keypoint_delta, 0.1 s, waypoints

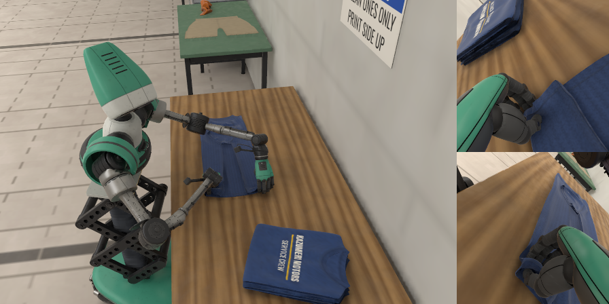R -129 1204 1332, -1 99 11, -14 -11 98, 14, tips 16 36 122, 21 64 125, 4 65 125, -13 66 122, -28 68 109. L 101 1205 1343, 0 100 6, -12 -6 99, 8, tips 16 -40 121, 21 -61 124, 4 -64 124, -13 -61 122, -28 -63 109. Base. Camera 2019, -2 60 80, 100 3 0

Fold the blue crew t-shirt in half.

R501503502499501494498500502t499496502i501499500m500498500r500495500l500495500 L500504503500500505501501496t500501500i500502500m500502500r500501500l500502500 B500500500
